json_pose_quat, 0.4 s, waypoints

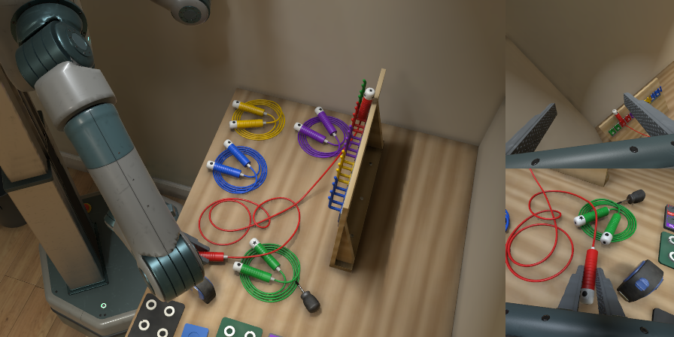R 259 -399 25, 61 -22 -76, -33 -94 0, 23. L 564 -56 641, 64 -71 -29, -75 -51 -41, 128. Camera 181 -1086 1426, 17 53 -83, 95 -31 -1
{"right": {"position": [0.259, -0.399, 0.025], "rotation": [0.059, 0.925, -0.156, 0.342], "gripper": 0.023}, "left": {"position": [0.564, -0.056, 0.641], "rotation": [0.113, 0.645, -0.481, 0.583], "gripper": 0.128}}

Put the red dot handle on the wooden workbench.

{"right": {"position": [0.259, -0.399, 0.026], "gripper": 0.036}, "left": {"rotation": [0.113, 0.644, -0.481, 0.584]}}
